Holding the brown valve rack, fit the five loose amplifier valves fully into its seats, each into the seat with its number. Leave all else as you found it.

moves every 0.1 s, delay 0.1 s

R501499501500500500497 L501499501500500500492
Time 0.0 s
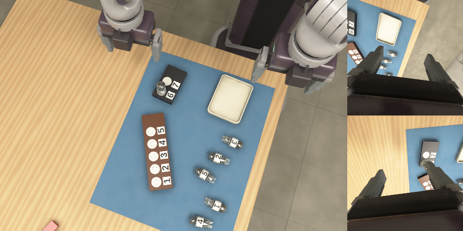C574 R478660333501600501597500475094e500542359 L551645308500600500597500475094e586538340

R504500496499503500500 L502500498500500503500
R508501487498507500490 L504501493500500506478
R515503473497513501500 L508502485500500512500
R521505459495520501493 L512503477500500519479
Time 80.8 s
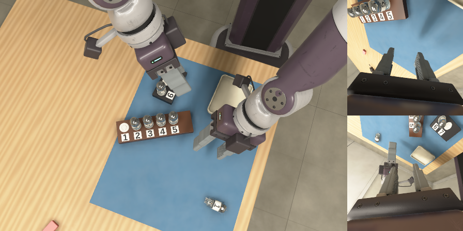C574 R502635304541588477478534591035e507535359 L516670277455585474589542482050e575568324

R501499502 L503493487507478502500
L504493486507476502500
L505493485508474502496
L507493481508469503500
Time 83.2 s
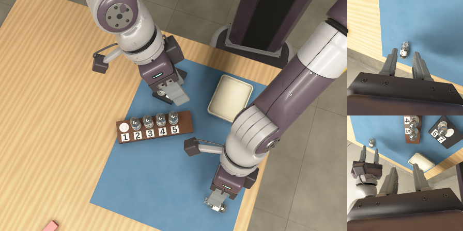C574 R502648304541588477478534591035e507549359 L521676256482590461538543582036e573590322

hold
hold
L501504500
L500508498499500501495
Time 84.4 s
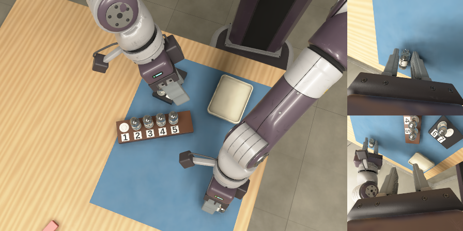C574 R502648304541588477478534591035e507549359 L519687251481590461539544581028e573608321

hold
L501501501499500501487
hold
hold
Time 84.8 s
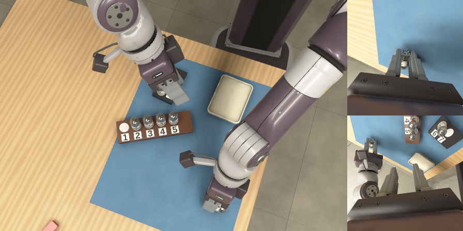C574 R502648304541588477478534591035e507549359 L519687251481589460538545581021e573607321

hold
L501501501500500500493
L501501501500500500504
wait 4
R503499500502505498500 L502493502
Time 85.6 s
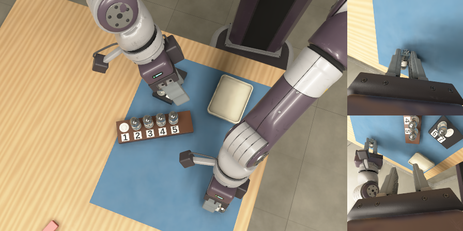C574 R502648304541588477478534591035e507549359 L519687251481590460538545581021e573607321

R504499500505512496500 L502486503500502500500
R507498499509521494500 L503477507500508499500
R509497499512528491500 L505475511499515498500
R510497499514532489500 L506479516498525497500
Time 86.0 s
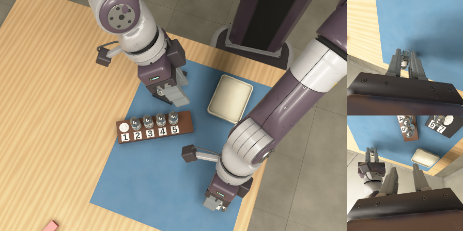C574 R504648303542587475509523597035e508549359 L519679253477589461548545575021e574594321

R510498498515533489500 L506487519496534496500
R510498497516533489500 L506491519494538496500
R510498498516532488500 L506493519493539497500
R510498499515531488500 L506492518492537498500
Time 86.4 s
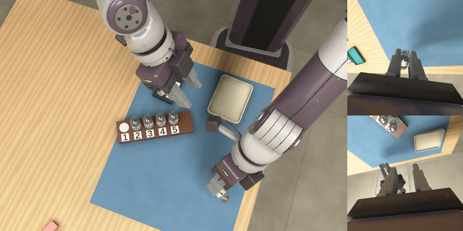C574 R508647302545586474556495582035e508548358 L521675261464588469582546535021e578581321

R509497498514530489500 L506492518491535499500
R509497498514529490500 L506492518489534500500
R509498499515529489500 L506492518488534501500
R509498499515529488500 L506492518486535501500
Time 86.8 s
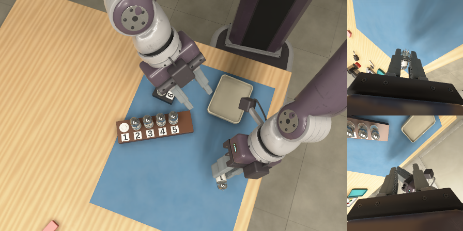C574 R511647301546584473583469546035e510547358 L523672269450584477587547483021e583574321

R510498498516530488500 L506492519484536502500
R510498498517531488500e501499498 L506492520483536503500e516500505
R510497498517532487500e501499498 L506492520481535504500e516502506
R510497498517531487500 L506491520480534505500
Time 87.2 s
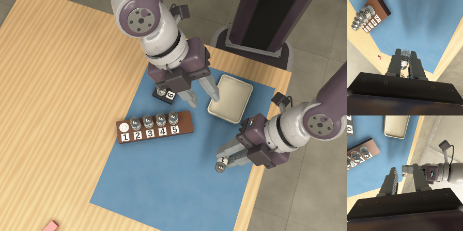C574 R515646300549582471585448494035e510547357 L526669277438577486562537431021e589573323

R510498498517531487500 L506490520478534506500
R510499498517531487500 L507491520477533507500
R510499497517530487500 L506491520476531508500
R510502497514524489500 L506491520475530508500
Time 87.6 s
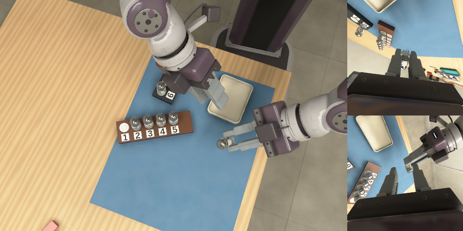C574 R519646299551581469559442444035e512547357 L528665285425566494518511402021e595573325

R511507496509516492500 L506491519474528509500
R511510496505509496500 L505492516477523508500
R509509496 L504494512483517506500
R505505498 L503496508490510504500
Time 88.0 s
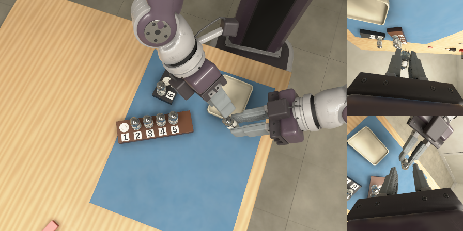C574 R523650296552580469545444430035e512549353 L530662291418557500485478404021e599574327

L502498504496504502500
hold
hold
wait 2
R503503501500500499500
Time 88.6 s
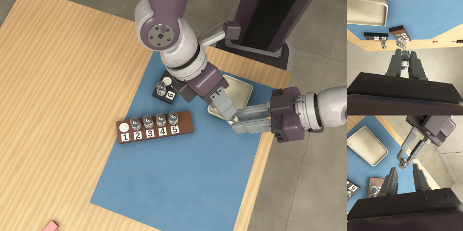C574 R523650296552580469545444431035e512549353 L530662292417555501482475405021e599574327

R505507501
R507511500
R509515498
R510515497
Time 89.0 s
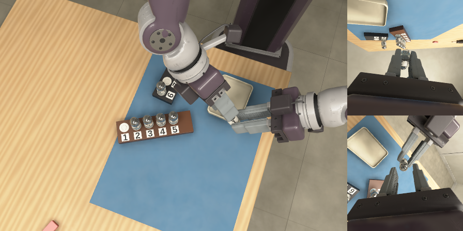C574 R525654296552579469544443431035e512552350 L530662292417555501482475405021e599574327

R509512497
R506507498
R504503499
hold
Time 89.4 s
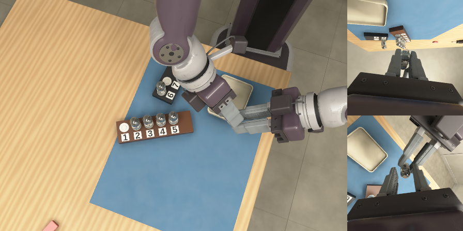C574 R528659294552579469545444431035e513555348 L530662292417555501482475405021e599574327

hold
hold
R500499501500500500464
hold
hold
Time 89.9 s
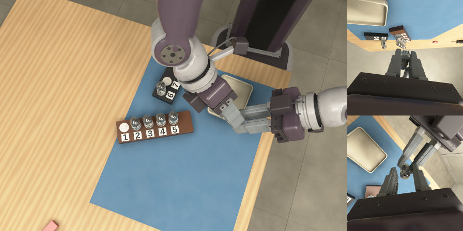C574 R529659294552579469545444431021e513555348 L530662292417555501482475405021e599574327

hold
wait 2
L501499501499500500529
hold
R501499501
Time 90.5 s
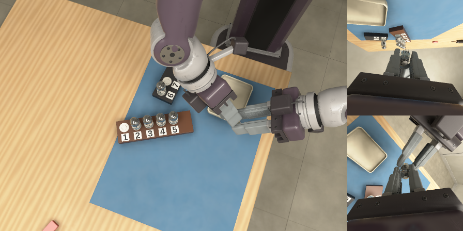C574 R528659294552579469544443431021e513555348 L530662292417555501482474405050e599574327

hold
L503498501
L509494501
R500498502 L511492501501500499500
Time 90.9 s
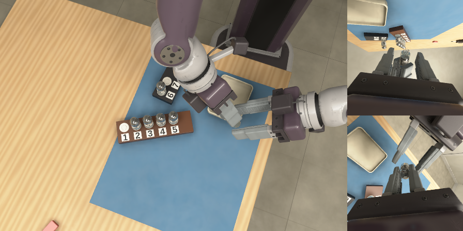C574 R529659294552579469544443431021e513555348 L532661292417555501482474405050e600573327

R498495503 L508493502502499497500
R492492504498496503500 L500497503503497495504
R484492504494489508500 L491501504504496494500
R478496503491480512500 L486504504504496493500
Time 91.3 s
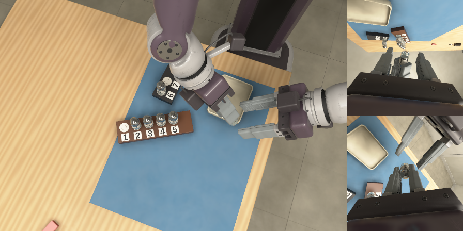C574 R525657296550581469553443437021e512553350 L532660293420561500484479403054e600570329

R474501502488472517500 L486506504504496492500
R472504501487466520500 L486506503504496492504
R471505501487464520500 L487505504503495493500
R471505501488464519500 L487505504503495493500
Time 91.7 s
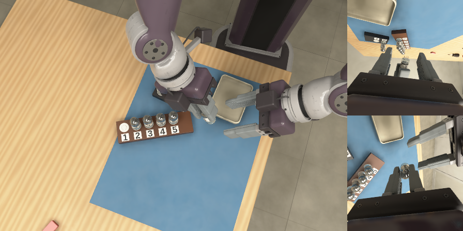C574 R513658296542588476587454481021e509554350 L526663294428569499488487402058e594569330

R471505502489463519500 L486505504503495493500
R471505501491462518500 L486505504503495493503
R471505501492462518500 L487505504503495493500
R471504501493462517500 L487505504503495493503
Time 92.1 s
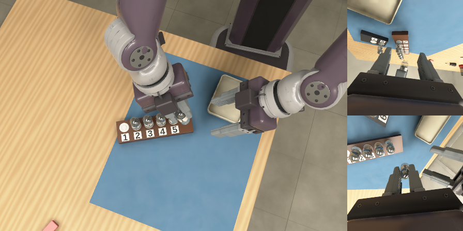C574 R499661296530594483590479538021e506557349 L519665295436577498495493400061e587569332

R471504501494461516500 L487505504503495493500
R471504501495460515500 L487504504502495494500
R471504501497459515500 L487504503502494494500
R471503501498459514500 L487505503502494493503
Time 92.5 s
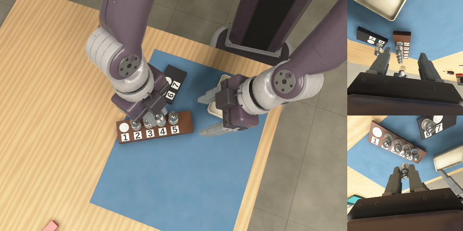C574 R486663297518598490554499584020e504560347 L513668297445583496502497400064e580570332

R471503501499459513500 L487505504502494493500
R472504501500460512500 L487504504502494493500
R472504501502460511500 L487504504502495494500
R476502501502465510500 L490504504502495495503
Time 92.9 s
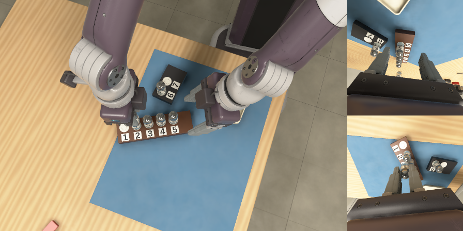C574 R473665297505600497495503600020e501565345 L506670298454589495510499401067e573573334

R484501501502475507500 L493503502501496496500
R492500501501486504500 L497501501500497498500
R498499500501494502500 L500499501500499499500
hold
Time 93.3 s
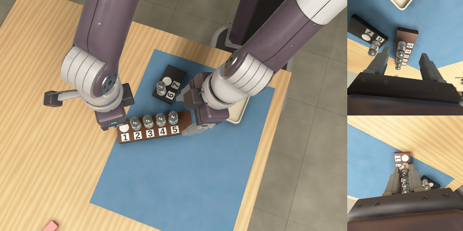C574 R468665297499600500470500595020e500567345 L504671298458591494514500401070e571574335

L501499501
R501500501
hold
L501500501
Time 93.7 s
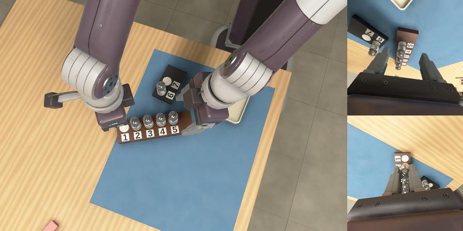C574 R468666297499600500470500595020e500567344 L504672299459591494514500401070e571575335

R501501501 L501505501
R502505501 L502511501
R502512501 L502520501
R501516501499500500500 L502528501500500501495
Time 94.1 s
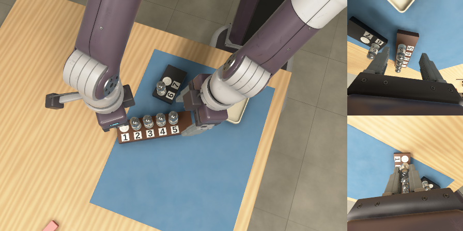C574 R468669297499600500470500595020e499569344 L504677299459591494514500401070e569578334

R501517501 L502528501
R501517501 L502523501
R501512500 L501514500
R501507501 L502506501
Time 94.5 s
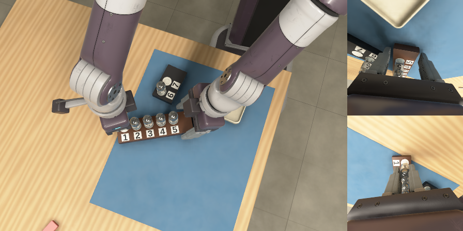C574 R468676297499600499470500595020e498573342 L504687298458591494514500401065e568586332

R502502501 L502502501
L501500501500500500500
L501499501
L501499501500500500460
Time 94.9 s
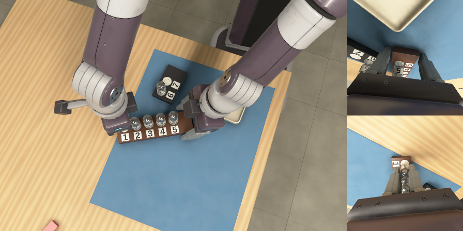C574 R469677297499600499470501595020e498574342 L504688299458591494514500401065e568587332

L501499501500500500460
R501499501 L501499500500500500490
L501499501500500500490
L501499501500500500490
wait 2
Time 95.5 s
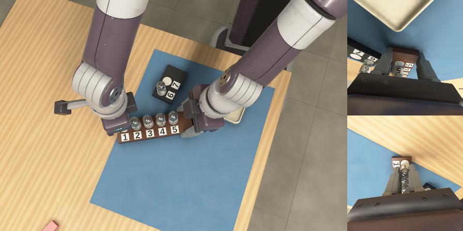C574 R468677297499600499470501595020e498574342 L504688299458591494514500401054e568587332

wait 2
R501500501
R501501501500501500500
R501503501
R501505501
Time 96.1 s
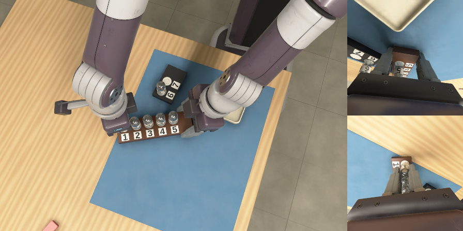C574 R468678297499600499471500596020e498574342 L504688299458591494514500401054e568587332

R501506501
R502505501
R501507501
R501508501
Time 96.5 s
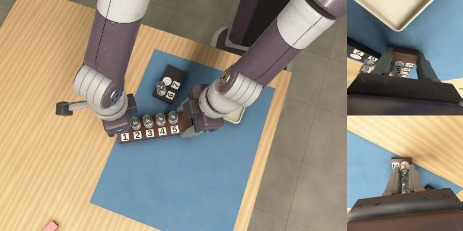C574 R468680297499600499470501595021e498576341 L504688299458591494514500401054e568587332

R501509501
R501508501
hold
R501505501
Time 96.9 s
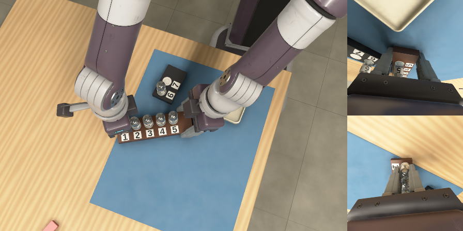C574 R468681297499600499470500596020e497577341 L504688299458591494514500401054e568587332

hold
hold
R501503501
R501500501500501500511
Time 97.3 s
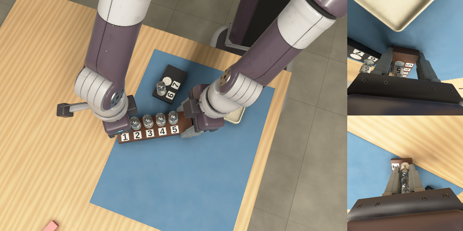C574 R468681297499600499470500596020e497577341 L504688299458590494514500401054e568587332

hold
hold
hold
hold
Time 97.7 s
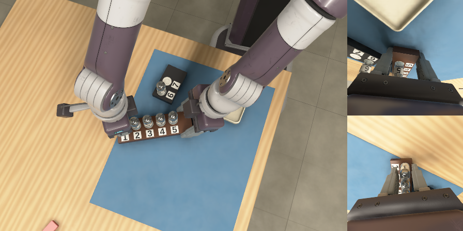C574 R468681297500600500471500596031e497577341 L504688299458590494514500401054e568587332

hold
hold
R501493501
R501486501
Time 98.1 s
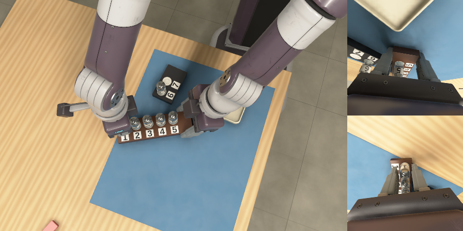C574 R468680297500600499471500596031e497576341 L504688299458591494514500401054e568587332

R500476502
R498470505
R489471513 L501497501500498500500
R479476522 L501494500500496500500
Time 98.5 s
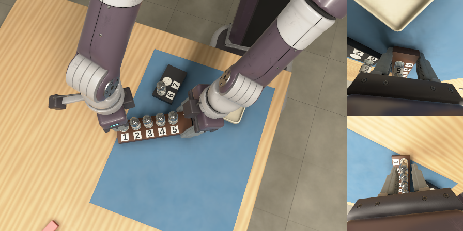C574 R466669299499600499471501596031e498568345 L504688299458591494515500401054e568586332

R470482530 L498492499500490500500
R466485535 L495492498500483500500
R465486537 L493495499500477500500
R467486535 L492497499499474501500
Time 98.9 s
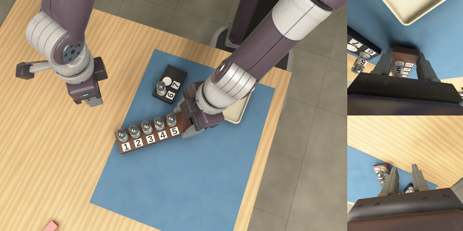C574 R452663313500600499471501596031e491563354 L502686298462591484539500408054e565584335

R475490527 L492498499499474501500
R484493517 L492497499500474501500
R493496508 L493497498500473501500
R499498503 L493498498499473502500
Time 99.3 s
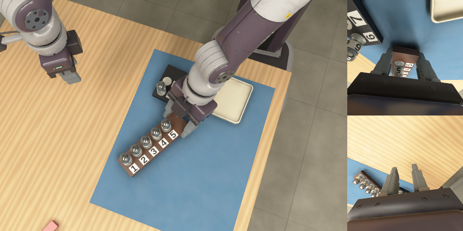C574 R444660321500600499471501596031e487562359 L499685297472592471573500431054e561587340

L494498499498473501500
L494498500499474501500
L494498500499475501500
L495499500499478501500
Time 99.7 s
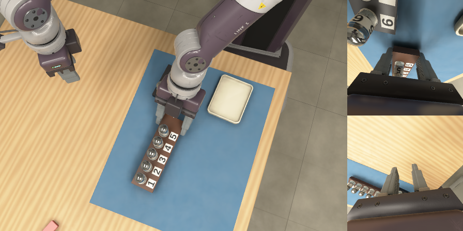C574 R444660321500600499471501596031e487562359 L496685296486591462594500466054e557595344

L496500500499485501500
L498501501499493501500
L501500501499497500500
L501498501499499500500
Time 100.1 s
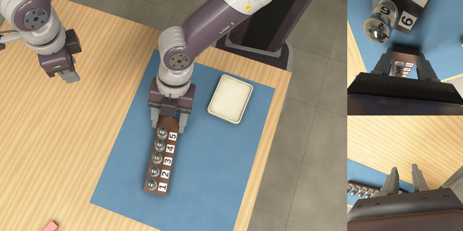C574 R444660321500600499471501596031e487562359 L495686296492591460598500481054e556601346

hold
L501498500
hold
L502500501
L502501501
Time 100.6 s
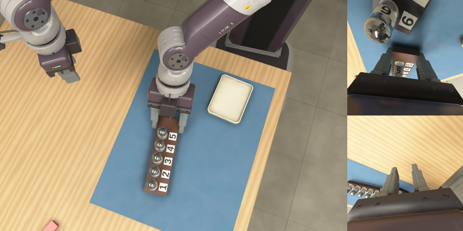C574 R444660321500600499471501596031e487562359 L495686296491591459598501481054e556601346

L501502501
L501502501499500501516
hold
hold
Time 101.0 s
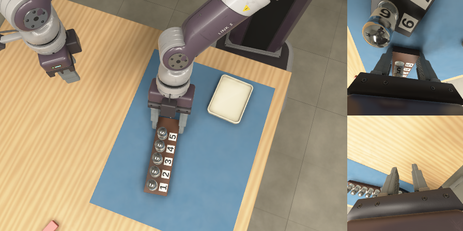C574 R444660321500600499471501596031e487562359 L495688296491590458598501481070e555602346

hold
hold
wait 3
L503499501
hold
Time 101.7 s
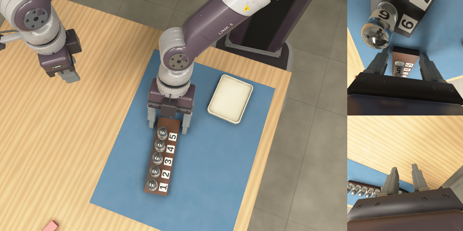C574 R444660321500600499471501596031e487562359 L495688296491591459598501481070e556602346

hold
hold
L502491503
L504480505
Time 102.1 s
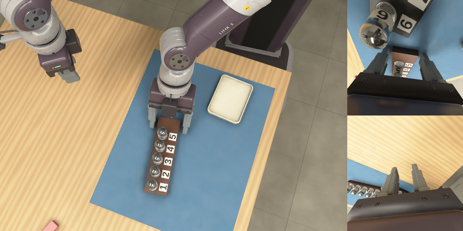C574 R444660321500600499471501596031e487562359 L495687297491591459598501481070e556600346

L509467509
L517458512
L529457512
L539460512
